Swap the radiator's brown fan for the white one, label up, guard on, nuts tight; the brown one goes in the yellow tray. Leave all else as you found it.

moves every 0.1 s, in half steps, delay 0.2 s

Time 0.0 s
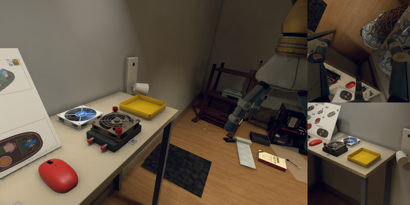C522 R566538328499600500469500405142t500418647i571541647m429541647e587458252

hold
B503497500
B511489500
B521478500
B529468500
B536461499
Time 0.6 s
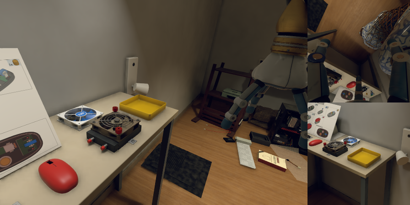C522 R563538334499600500469500405142t500418647i571541647m429541647e584458258

B539459499
B539460500
B536463500
B529468499
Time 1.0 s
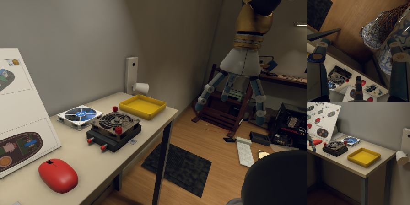C522 R553538355499600500469500405142t500418647i571541647m429541647e574458279

B520478499
B510490500
hold
hold
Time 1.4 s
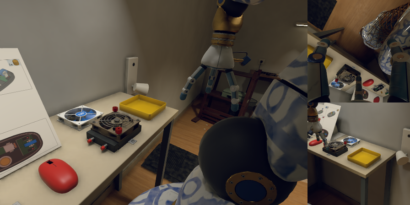C522 R547538368499600500469499405142t500418647i571541647m429541647e568458291

hold
hold
hold
R480504495500538500500t500502500i499499500m501499500
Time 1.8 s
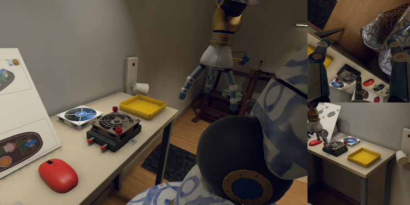C522 R547538368499600500469500405142t500418647i571541647m429541647e568458291

R460508492501576498500t500507500i494497500m506497500
R447508491501600498500t500512500i490494500m510494500
R444510491500608500500t500511500i490495500m510495500
R443512491501612503500t500508500i491495500m509495500
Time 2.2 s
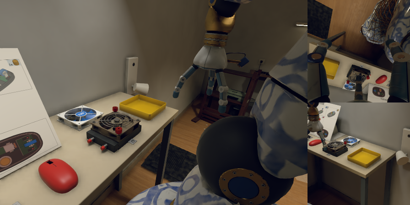C522 R540539366501600500428501430133t500426647i565537647m436537647e558454291

R441512490501614503500t500506500i491495500m509495500
R441510490502616501500t500505500i491494500m509494500
R441510490500614500500t500505500i491495500m509494500
R441510490501614503500t500507500i491495500m509495500
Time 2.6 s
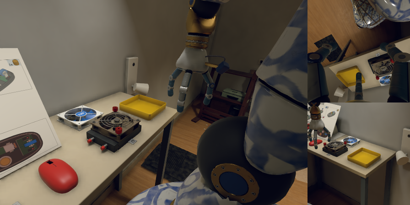C522 R527542364501600501400501508109t500436647i553531647m447531647e549452291

R443512491501614503500t500508500i490495500m510495500
R443510491501614503500t500508500i491494500m510495500
R441510490501614503500t500508500i490494500m510494500
R441510490501616503500t500508500i490494500m510494500
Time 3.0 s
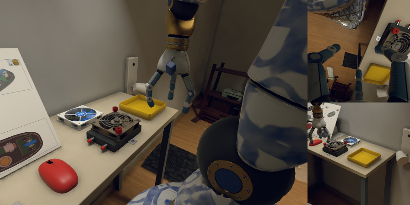C522 R514545362501600500441500581086t500445647i542524647m458524647e542451293

R441510490501616503500t500508500i489494500m511494500
R440510492502614501500t500510500i489494500m511493500
R441510490502614501500t500512499i489493499m511493499
R443510491501614503500t500512499i493496499m505497499
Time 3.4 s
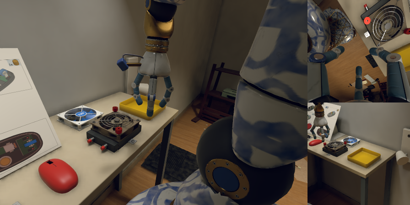C522 R501547360501600500524500597060t500455647i530517647m471517647e536450296

R442512492501614503500t500512500i495497500m505497500
R442514492501616503500t500512500i496498500m504498500
R445514490501614503500t500503500i499499500m501499500
R451518490502610501500t500509497i485492494m515492494
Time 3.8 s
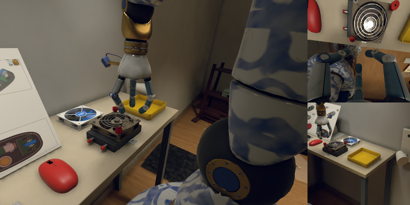C522 R488550358501600500590500545038t500471647i522513647m478513647e530451300

R457524493502604501500t500502500i499499500m501499500
R473530496502584501500t500505499i494497498m506497498
R490532498501560503500t500516494i484491491m516491491
R501524498501530503500t500499501i503502501m497502501
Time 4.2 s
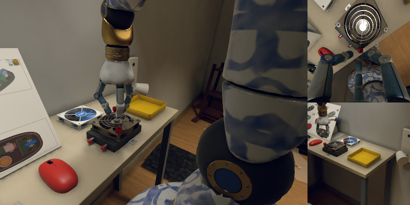C522 R479555357501600500596499471025t500476646i516509645m484509645e525451304

R502512501500510500500t500496503i509505504m491505504
R500504500t500492504
hold
hold
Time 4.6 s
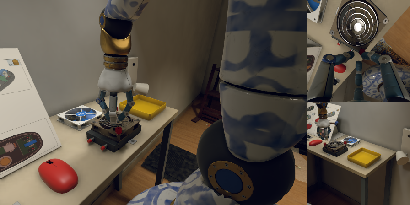C522 R479559357500600500591500458027t500477647i518511646m482511646e523452305

hold
R512524499502518501500
R521546497502532501500
R516538499499524502500
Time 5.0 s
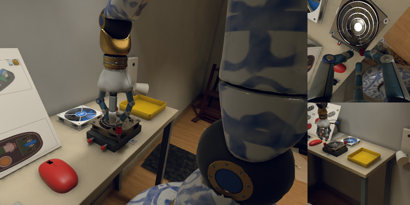C522 R480561357500600500589500453031t500477647i520512647m480512647e523452305

R504518500t500503500i497498500m503498500
R501508498t500509500i492496500m508496500
R500506500t500502499i497498499m503498499
Rt500507497i491495496m509495496
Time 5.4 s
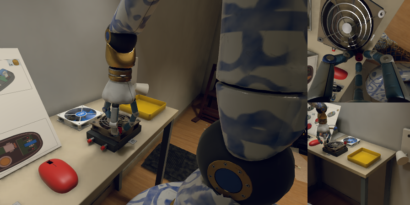C522 R482566356499600500583500444025t500480647i518510647m482510647e521452307

R500500500t500504500i499499500m504498500
Rt500503501i501501501m500500501
Rt500500499i496498498m503498498
R500500500500492500500t500506495i488493493m510494493
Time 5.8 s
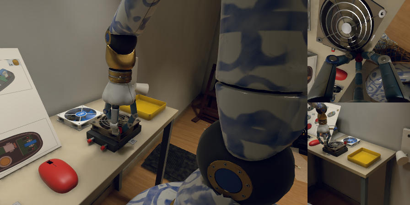C522 R482567356499600500583500444017t500484647i515509647m486508647e521452307

R500500500501450498500t500510494i483491490m515492491
R500498500501406498500i485492491m514493492
R500498500500386500500t500510495i485491491m515493492
R500498500500384500500t500511495i484489490m516493491
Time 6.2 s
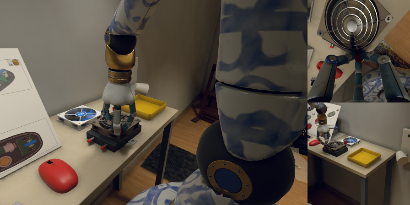C522 R482567356500600500598500478014t500485645i513508645m487506645e521452307

R500498500500382500500
R500498500498380499500m517494491
R500498500498382499500
R500498500500380500500
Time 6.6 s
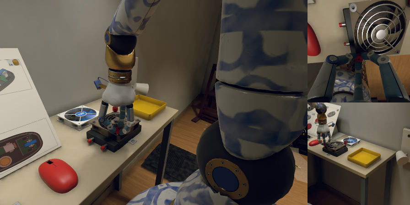C522 R482567356500600500579500562014t500485645i513508645m487506645e521452307

R500498500500382500500
R499498502500382500500
R497498501500382500500
R498498499500382500500
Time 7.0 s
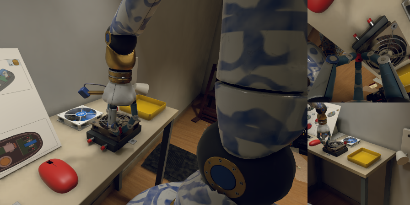C522 R482567356500600500501500600014t500485645i512508645m487506645e522452308

R498498499499382497500i486489491m518495490
R498498499499380497500
R497498501500380500500
R498498499500382500500
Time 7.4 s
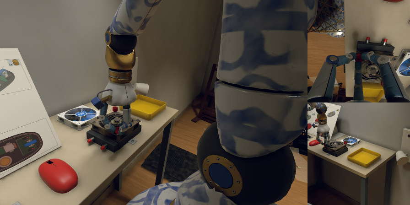C522 R482567356500600500423500563014t500485645i512508645m487507645e522452308

R498498499500380500500
R498498499500380500500
R498498499500380500500
R498498499501380498500
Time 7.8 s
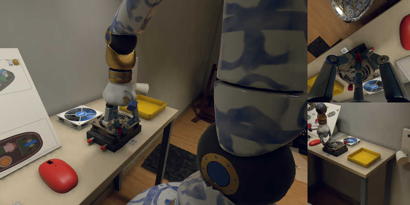C522 R482567356499600500402499479014t500485645i513507645m487507645e523452308

R498498499501380498500
R498498499498382499500
R500498500498382499500
R501498498500382500500
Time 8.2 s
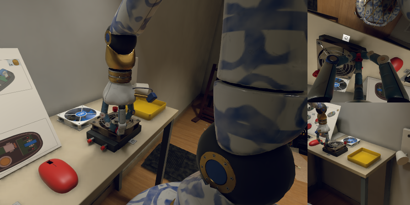C522 R482567356500600500455500410014t500485645i514507645m488507645e523452309

R501498498502382501500
R500498500500388500500t500509496i487493493m512496494
R500498500500432500500t500503499i496498498m504499498
R500496500500474500500t500499500i501500500m499500500
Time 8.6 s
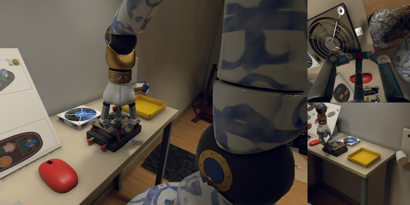C522 R482567356500600500539500408014t500485645i514507646m488507645e523452309

Rt500498500i501500500m499500500
Rt500498500i501500500m499501500
Rt500498500i501501500m499501500
hold
R500500500500508500500
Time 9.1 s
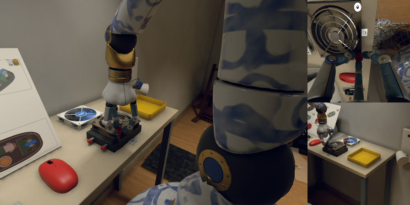C522 R482566356500600500550500413019t500482646i516508646m486508645e524452309

R500500500500550500500t500499500i502501500m498501500
R500498500500594500500t500498500i502501500m497502500
R500498500500614500500t500498501m497502501
R500498500500620500500i501501500
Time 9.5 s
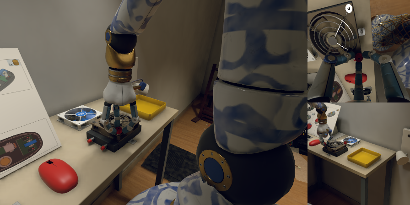C522 R482566356500600500516500401023t500480646i517509646m484509645e523452309

R500500500500620500500
R500500500500618500500
R500500500500620500500m499500500
R500500500502620501500
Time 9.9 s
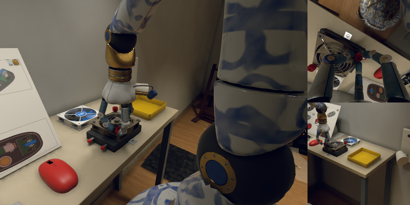C522 R482566356500600500433500426026t500479647i518510646m482510646e523452308

R500500500502618501500
R500500500499618502500
R500500500499618502500
R500498500500620500500
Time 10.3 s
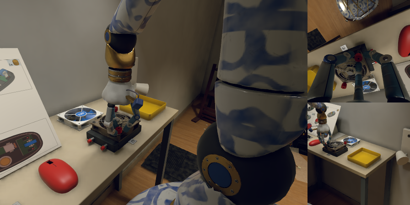C522 R482566356499600500400499506027t500479647i518510646m481510646e523452308

R500498500500618500500
R500500500500618500500
R500500500500620500500
R500500500501618503500
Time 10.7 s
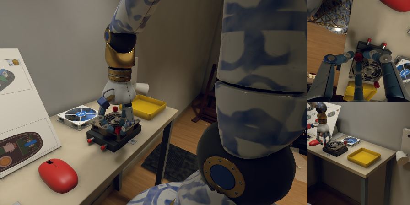C522 R482566356500600500443500582027t500479647i518510646m481510646e522452307

R500500500501620503500
R500500500500618500500
R500500500500618500500
R500500500500620500500
